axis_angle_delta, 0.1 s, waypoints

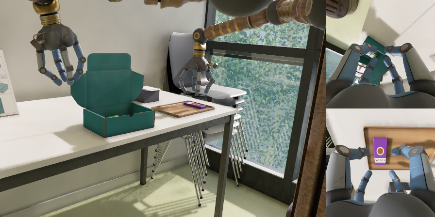R 780 -575 836, 0 0 -100, 70 72 0, 91, tips 0 -56 179, 55 0 179, 0 55 179, -55 0 178. L 737 198 956, -1 -26 -96, 22 94 -26, 36, tips 0 28 179, 28 0 179, 0 -28 179, -27 0 179. Base. Camera -200 715 1128, 66 -71 -24, -72 -69 6

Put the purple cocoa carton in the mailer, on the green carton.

right position: -0.1 -0.1 -4.2; gripper: 9.1; thumb: 0.0 0.1 0.0; index: 0.1 0.0 0.0; middle: 0.0 0.0 0.0; ring: 0.0 0.0 0.0
left position: 0.0 0.0 0.0; rotation: 0.29 0.68 0.67 0.4; gripper: 3.5; thumb: 0.0 0.0 0.0; index: -0.1 0.0 0.0; middle: 0.0 0.1 0.0; ring: 0.0 0.0 0.0
base: 0.0 0.0 0.0
